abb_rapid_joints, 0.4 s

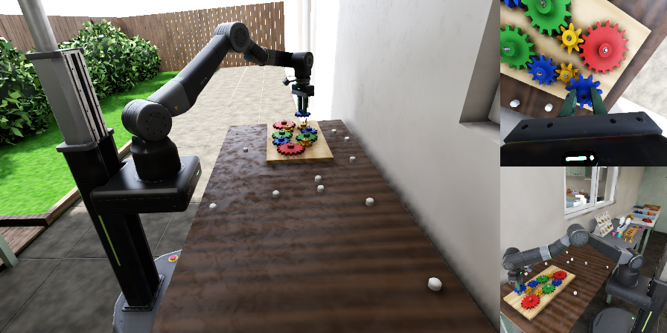R joints -47 69 33 0 78 16, 603 488 101, 0 -1 -100, -51 86 0, 26. Torso joints 462. Base. Camera 441 -816 490, -8 89 -46, 100 4 -8
MoveAbsJ [-47.0,69.0,32.8,-0.1,78.5,16.3], vmax, fine, tool0;
g_MoveTo 25.8;
Set_torso [462.0];
Set_base [0.0,0.0,0.0];

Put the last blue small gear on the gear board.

MoveAbsJ [-46.4,72.1,27.2,0.0,80.3,16.3], vmax, fine, tool0;
g_MoveTo 0.0;
Set_base [-0.1,0.1,0.0];
